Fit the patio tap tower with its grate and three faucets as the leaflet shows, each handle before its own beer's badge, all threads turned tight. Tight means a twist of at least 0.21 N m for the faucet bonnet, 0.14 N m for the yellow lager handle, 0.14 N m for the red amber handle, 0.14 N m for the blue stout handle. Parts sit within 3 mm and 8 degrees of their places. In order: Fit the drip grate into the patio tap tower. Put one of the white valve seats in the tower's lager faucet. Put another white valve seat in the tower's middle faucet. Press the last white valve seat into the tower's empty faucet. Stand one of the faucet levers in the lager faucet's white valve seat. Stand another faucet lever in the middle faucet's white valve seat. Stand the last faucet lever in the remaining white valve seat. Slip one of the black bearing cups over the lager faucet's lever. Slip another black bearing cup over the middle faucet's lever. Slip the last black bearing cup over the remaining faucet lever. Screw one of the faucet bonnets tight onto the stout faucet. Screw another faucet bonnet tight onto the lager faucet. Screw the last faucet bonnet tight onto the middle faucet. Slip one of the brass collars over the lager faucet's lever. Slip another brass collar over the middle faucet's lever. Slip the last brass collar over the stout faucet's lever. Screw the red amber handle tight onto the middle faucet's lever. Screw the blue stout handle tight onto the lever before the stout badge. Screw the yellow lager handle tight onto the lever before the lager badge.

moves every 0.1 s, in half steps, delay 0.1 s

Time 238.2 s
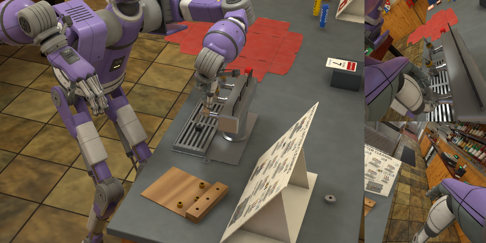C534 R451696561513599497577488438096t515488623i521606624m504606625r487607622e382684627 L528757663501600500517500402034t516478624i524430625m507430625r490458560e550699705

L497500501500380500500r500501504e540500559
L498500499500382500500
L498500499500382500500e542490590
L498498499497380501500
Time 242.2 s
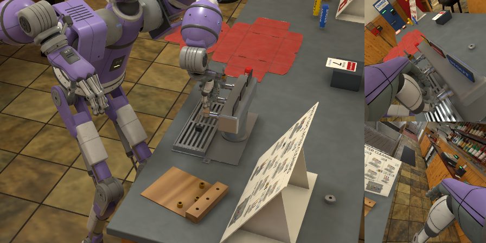C534 R451696561513599497577488438096t515488623i521606624m504606625r487607622e382683627 L529757663501600500460500408029t515477625i524434625m507434625r490459566e525669701

Li500503500
Lt501489498i499503499m500505498r500500499
L498500499500502500500t502481495i498507497m500510496r500500497
L500500500500538500500m500509497e521504512
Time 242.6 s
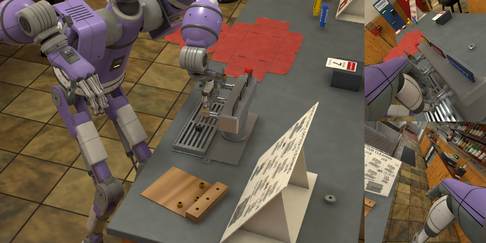C534 R451696561513599497577488438096t515488623i521606624m504606625r487607622e382683627 L529757663501600500460500408025t515476625i524437626m506435625r490459566e525669701

L500502500500582500500t502481495i498508497m500509497r500500497e554516526
L501500498500610500500t501480494i499509497m500510496r500500497e582532538
L501500498500618500500t500478494i499511497e594550545
L499500496500618500500t500476492i498512496m499511495r500500497e594558551
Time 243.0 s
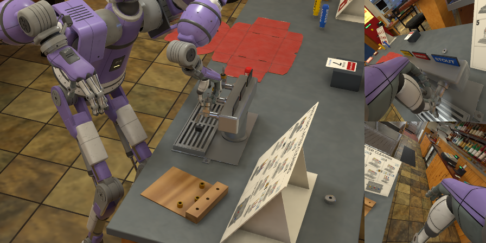C534 R451696561513599497577488438096t515488623i521606624m504606625r487607622e382683627 L529757663500600500417500445024t517475624i524437625m506436625r490459561e534672706

L499500496498618499500t500475492m499512495
L499500496497618501500r500499497e564524575
L497500497499618502500r500499497e567534586
L497500497500620500500
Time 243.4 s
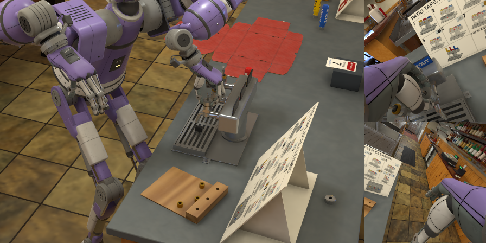C534 R451696561513599497577487438096t515488623i521606624m504606625r487607622e382683627 L528757662500600499403500524023t516474624i523437625m506436625r490459558e550680718

L496500499500620500500e558536610
L496500499500618500500t501475492r500499499
L496500501499616502500e532536603
L497500501499606502500
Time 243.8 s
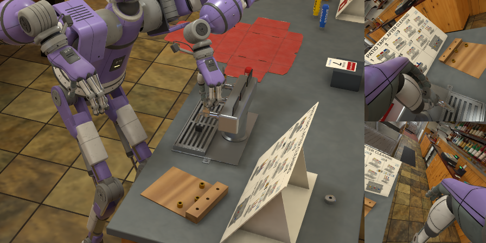C534 R451696561513599497577488438096t515488623i521606624m504606625r487607622e382683627 L528757662500600500453499588023t515475624i523437625m505436625r490458556e562688739

L497500501499594502500
L497500501499588502500
L498500499499584502500
L498500499498582499500e511544498
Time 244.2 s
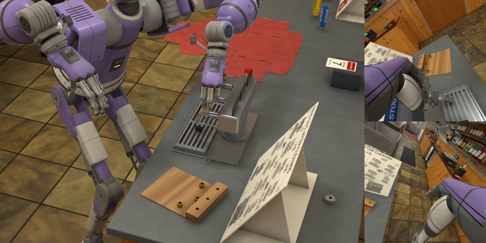C534 R451696561513599497577488438096t515488623i521606624m504606625r487607622e382683627 L528757663499600501517499599023t514475624i523437625m505436625r490457556e565694752

L496500499498586499500e517572487
L497500501500594500500e516586463
L497500501502606501500
L497500501502614501500
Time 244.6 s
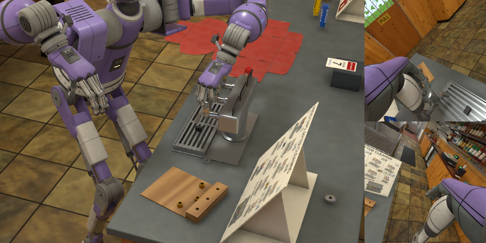C534 R451696561513599497577488438096t515488623i521606624m504606625r487607622e382683627 L528757663500600501571500570023t514475624i523437625m506436625r490457556e568707749

L497500501500620500500e486526403
L499500502500620500500
L499500502501620498500e469500397
L499500502503622499500e460488394
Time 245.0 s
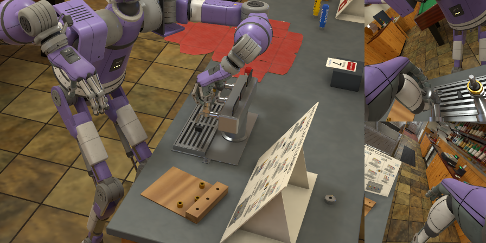C534 R451696561513599496577488438096t515488623i521606624m504606625r487607622e382683627 L528757663499600500600501496023t515475624i523437625m506436625r490457556e566714732

L499500502503622497500e455480403
L499500502501622496500e452460416
Re500498500 L500500500501622496500e446432427
L500500500501620496500e443414441
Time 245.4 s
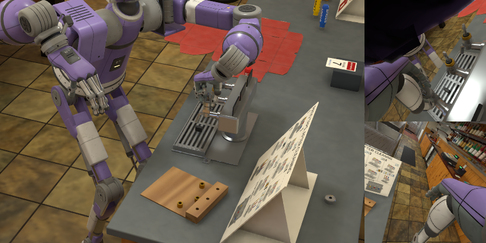C534 R451696561513599497577488438096t515488623i521606624m504606625r487607622e382683627 L528757663500600499564500423023t516475624i523437625m506437625r490457556e558710713

L502500501501620496500t499474492e447426453
L502500501501608496500
L502500501503588497500e478478484
L500498500501556498500
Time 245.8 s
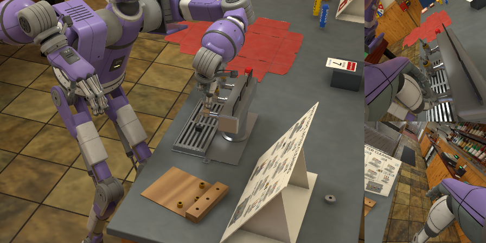C534 R451696561513599497577488438096t515488623i521606624m504606625r487607622e382683628 L528757663500600499492499400023t516475624i523437625m506437625r490457556e549697705

L500498500
Lt498475492
hold
Lt498480494i499509497m500509496
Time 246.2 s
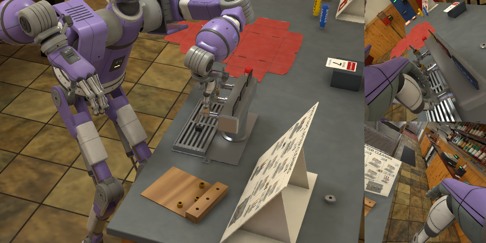C534 R451696561513599497577488438096t515488623i521606624m504606625r487607622e382683628 L529757663499600499475499403023t515475624i524437625m506436625r490457556e548696704

Lt499492498i500504499m500504499
Lt501500500i500499500m500499500
Lt501501500
L500500500t500502500i499498500m500499500
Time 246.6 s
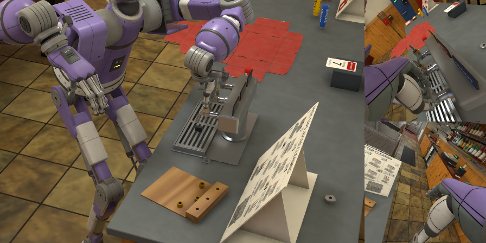C534 R451696561513599497577488438096t515488623i521606624m504606625r487607622e382683628 L528757663500600499475499403026t516476625i524435625m506435625r490457556e548696704

Lt500502500i499498500m500498500
L500500500501500498500t499504500i500496500m500496500
Lt500503500
Lt499500500m500497500r500501503
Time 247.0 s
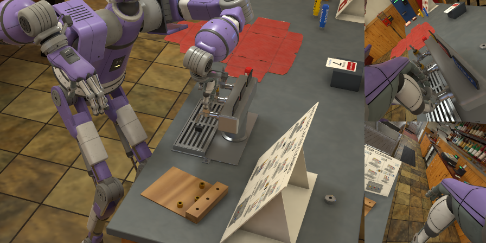C534 R451696561513599497577488438096t515488623i521606624m504606625r487607622e382683628 L528757663501600500475500403033t516480625i523432625m506432625r490457556e548696704

Li500498500r500501505
L502500501500496500500t499498500r500501505
L500500500500458500500t500498500r500501506
L499500502500414500500m501499500r500501505e513510511
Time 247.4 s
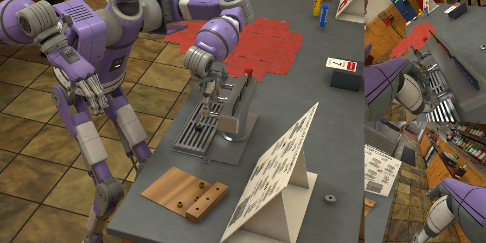C534 R451696561513599497577488438096t515488623i521606624m504606625r487607622e382683628 L528757663501600500478500402034t515479624i524430625m506430625r490459561e548696704

L499500502500388500500t500499500
L499500502500382500500e531508537
L497500501500380500500e537504550
L497500501500382500500e541498564
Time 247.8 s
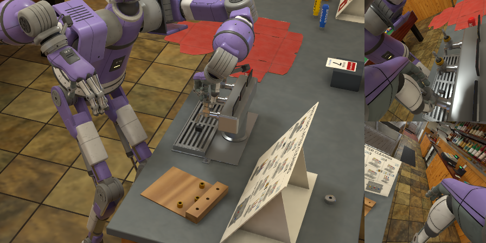C534 R451696561513599497577488438096t515488623i521606624m504606625r487607622e382683628 L528757663501600500553500415034t515478625i524429625m507429625r490459565e552698708

L498500499499382502500e542494577
L498500499499380502500
L498500499499382502500e541502602
L498498499497384501500
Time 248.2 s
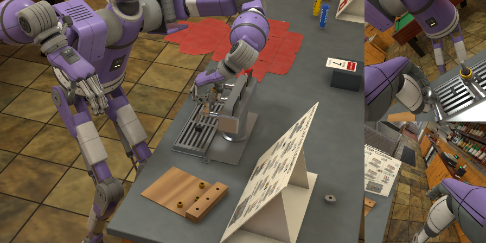C534 R451696561513599497577488438096t515488623i521606624m504606625r487607622e382683628 L528757663501600501596499473034t515478625i524429625m507429625r490459565e560697723

L498498499498382499500
L498498499498382499500
L499500497497388501500
L499498497497398501500
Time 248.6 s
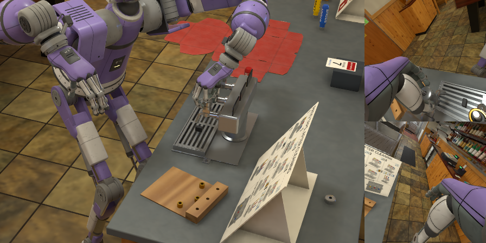C534 R451696561513599497577488438096t515488623i521606624m504606625r487607622e382683628 L528757663500600502580499560034t515478625i524429625m507429625r490459565e565694742

L499498497497412501500
L498498499498430499500
L498498499498442499500e450416490
L499500502500448500500e465446491
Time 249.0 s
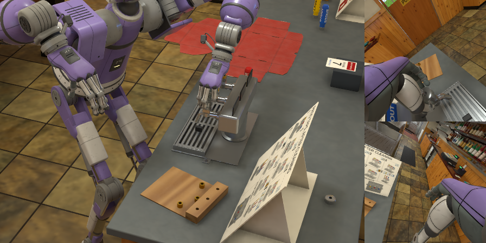C534 R451696561513599497577488438096t515488623i521606624m504606625r487607622e382683628 L528757662499600501539499592034t515478625i524429625m507429625r490459565e559680749

L499500502500450500500e485480495
L500502500500440500500t500498500e506508496
L501500498500430500500t500499500e517528487
L503498497498424499500r500500501e522540476
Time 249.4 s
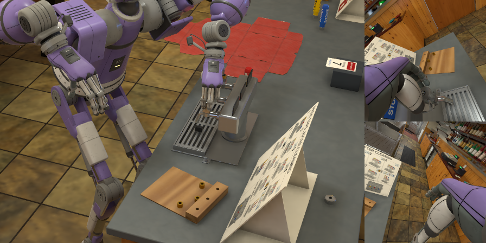C534 R451696561513599497577488438096t515488623i521606624m504606625r487607622e382683628 L527757663499600501495499600033t515477625i524429625m507429625r490459565e555673747

L503498497499412497500e520546452
L503500497500396500500e514552422
L503500499500384500500e493534397
L502500501500380500500
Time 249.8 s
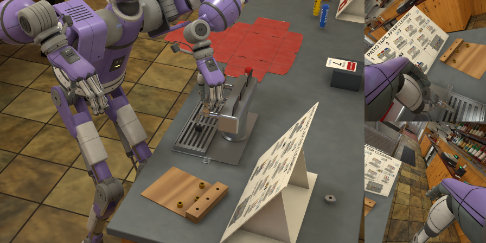C534 R451696561513599497577488438096t515488623i521606624m504606625r487607622e382683628 L528757662499600500443500582033t515477625i524429625m507429625r490459566e559683739

L500500500501382498500e449490390
L499502502503382499500
L501502503503380499500e444488416
L501502503503380499500
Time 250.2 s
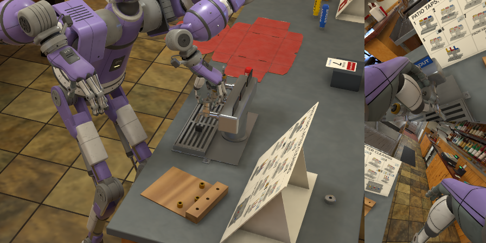C534 R451696561513599497577488438096t515488623i521606624m504606625r487607622e382683628 L529757662500600498401500513034t515478625i524429625m507429625r490459566e552683718

L499498502503390499500
L499502504502408501500e476512461
L499502504502420501500e450464473
L499502504502426501500e408420473
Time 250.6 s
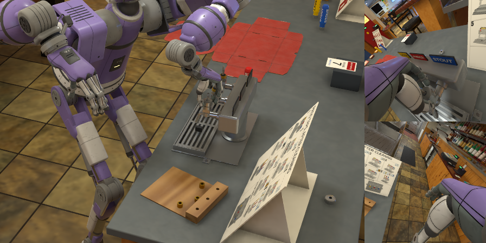C534 R451696561513599497577488438096t515488623i521606624m504606625r487607622e382683628 L529757663501600499424500435034t515477625i524429625m507429625r490459566e544684707

L497498501500426500500e387414471
L501496498498442499500e414446479
L503496499498470499500
hold
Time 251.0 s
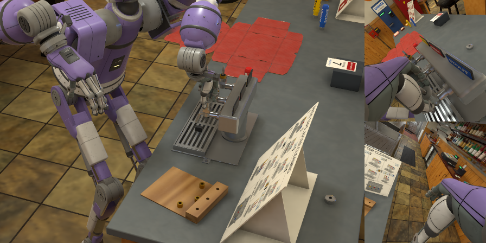C534 R451696561513599497577488438096t515488623i521606624m504606625r487607622e382683628 L528757663501600500460500408033t515477625i524429625m507429625r490459566e526670701

hold
hold
hold
Li500503500m500504500
L500500500500502500500i500504500m500505500
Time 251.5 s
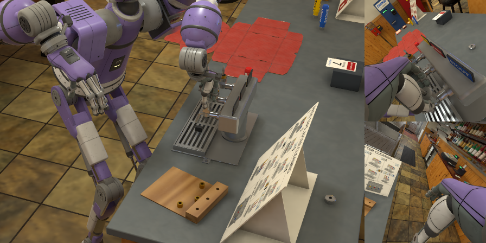C534 R451696561513599497577488438096t515488623i521606624m504606625r487607622e382683628 L529757663501600500460500408034t515478625i524429625m507429625r490459566e525670701

Li500504500m500505500
L500500500500500500500i500504500m500505500
Li500504500m500505500
Li500504500m499500500
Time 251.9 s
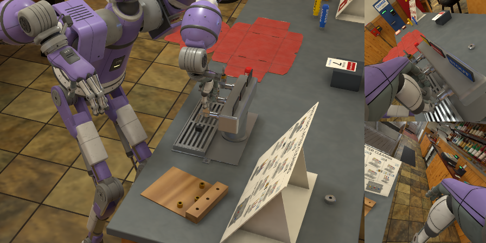C534 R451696561513599497577488438096t515488623i521606624m504606625r487607622e382683628 L529757663501600500460500408029t515478625i524434625m507434626r490459566e525670701

Li500505500
L500500500500508500500t500493499i500502500m500504499
L500502500500546500500t501484496i499505498m500509497r500500497e527506514
L501502498502588501500t501483496i499506498m500509497e562520529
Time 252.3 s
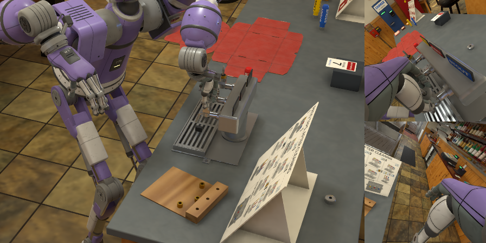C534 R451696561513599497577488438096t515488623i521606624m504606625r487607622e382683628 L529757663501600500456500410026t515477625i524437626m506435626r490459566e525669701

L499502497501614503500t501482495i499508497m500509496r500500497e587538540
L499500497499618502500t500480495i498509497m499510496r500500497e595552548
L499500497497620501500t500478494i498510497m499511496r500500497e592552557
L499500496498618499500t500476493i498512496m499513495r500500497
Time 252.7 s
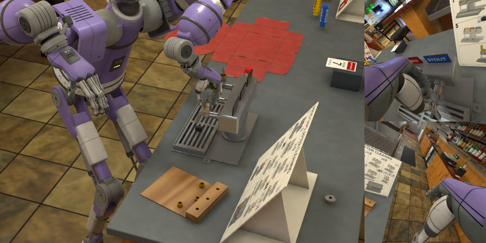C534 R451696561513599497577488438096t515488623i521606624m504606625r487607622e382683628 L529757663500600500406500467024t516475624i524437625m506436625r490459562e540676709

L497500497500620500500t500474492r500500497e566528575
L496500499500622500500
L496500499499618502500t501475492r500499497
L496500501499618502500
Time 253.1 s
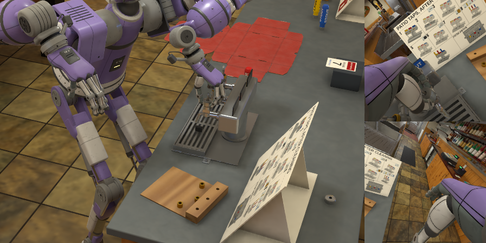C534 R451696561513599497577488438096t515488623i521606624m504606625r487607622e382683628 L528757662500600500413500548024t515475624i524437625m506436626r490459558e554683723

L496500501499616502500e547542611
L497500501499616502500m500514494r500499499
L497502501499606502500e520528580
L497502501499592502500
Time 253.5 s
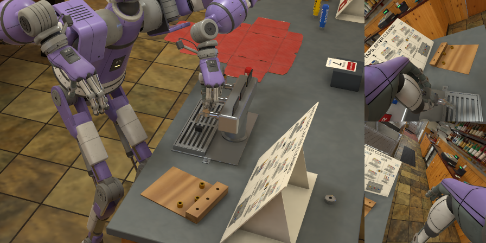C534 R451696561513599497577488438096t515488623i521606624m504606625r487607622e382683628 L528757662499600500474499597024t515475624i524437625m506436626r490458556e564690745

L497500501500586500500
L497500501500582500500e507520511
L497500501499582502500
L499500502499582502500
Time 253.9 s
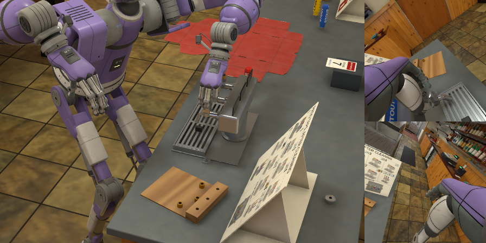C534 R451696561513599497577488438096t515488623i521606624m504606625r487607622e382683628 L528757663500600501533499594024t515475624i524437625m506436626r490458556e565694752

L499500502500592500500e510544467
L497500501500598500500
L499500502500610500500
L499500502500616500500e492534412
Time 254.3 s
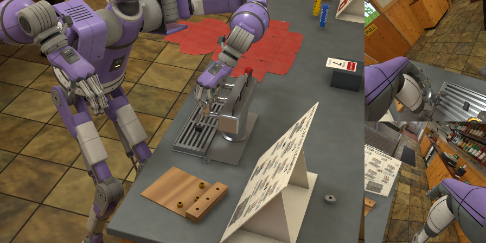C534 R451696561513599497577488438096t515488623i521606624m504606625r487607622e382683628 L527757663500600501583500555024t515475624i524438625m506436626r490458556e567703746

L499500502500618500500e481518401
L499500502500618500500
L499500502503618499500e463504397
L499500502501622498500
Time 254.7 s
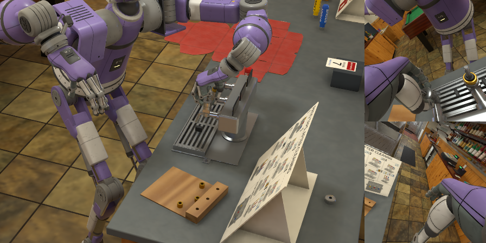C534 R451696561513599497577488438096t515488623i521606624m504606625r487607622e382683628 L528757663500600500599500487024t515475624i524438625m506436625r490458556e564709728

L500500500501620496500e453488413
L500500500501618498500e448456428
L501500498501620496500e441420440
L503500499499622496500e444420454
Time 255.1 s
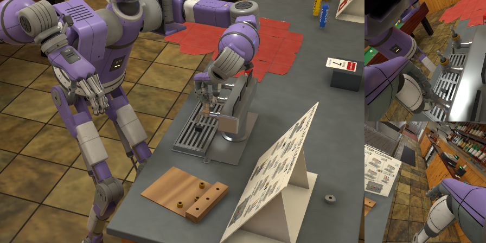C534 R451696561513599496577488438096t515488623i521606624m504606625r487607622e382683628 L528757664499600500548500412024t516476624i524438625m506437625r490458556e556706711

L503500499501608496500
L501500498501590498500e478478484
L501500498501556498500
hold
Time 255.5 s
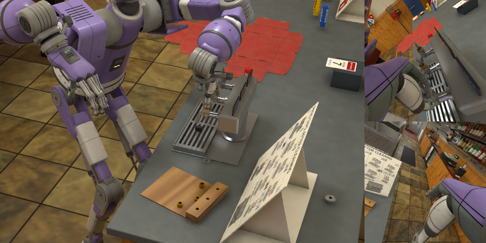C534 R451696561513599497577488438096t515488623i521606624m504606625r487607622e382683628 L529757663500600500481500402024t517475624i524437625m506436625r490458556e548696704

hold
hold
Lt498478494i498510497m500511496r500499500
Lt499491498i499504499m500505498
Lt500501500i500499500m499500500r500501500
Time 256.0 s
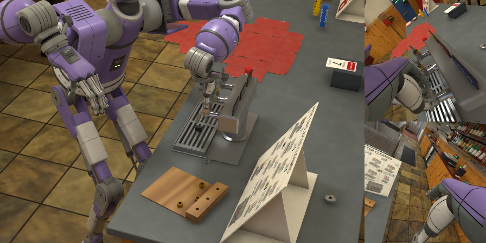C534 R451696561513599497577488438096t515488623i521606624m504606625r487607622e382683628 L529757663500600500475500403024t517475624i524437625m506436626r490457556e547695704

Lt500501500m500499500r500501500
L500500500t500502500i500499500m500499500
Lt500502500i500498500m500498500
Lt500504500i500495500m500496500
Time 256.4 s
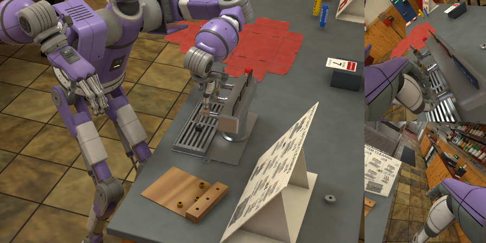C534 R451696561513599497577488438096t515488623i521606624m504606625r487607622e382683628 L528757663500600500475500403029t517478625i524435625m506434626r490458556e547695704

Lt499502500i500495500m500495499r500501505
Lt499499500r500502506
Lt499498500r500502506
L500500500500498500500t499498500r500501505
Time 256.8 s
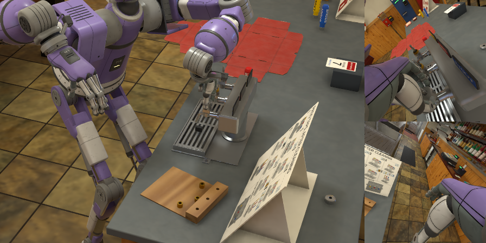C534 R451696561513599497577488438096t515488623i521606624m504606625r487607622e382683628 L528757663501600500475500403035t516479625i524429625m506429625r490460561e547695704

L500500500500462500500r500500504
L499500502498416499500t499499500e513508511
L499500502498386499500
L499500502500378500500e530506534
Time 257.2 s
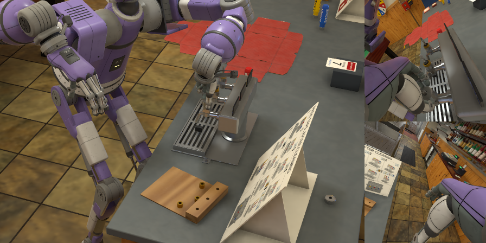C534 R451696561513599497577488438096t515488623i521606624m504606625r487607622e382683628 L528757663501600500513500401034t515478625i524429626m506429625r490460566e548696704

L497500501502378501500
L498500499500376500500e542496571
L497500501499378502500
L498500499497376501500t501498499e548504596
